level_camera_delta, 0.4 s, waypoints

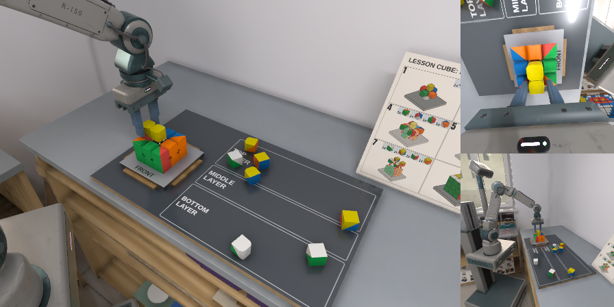R -195 461 639, 0 100 1, -56 1 -83, 39. Camera 1351, 0 65 76, 100 -1 0

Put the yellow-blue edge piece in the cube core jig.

R501484500500500500500
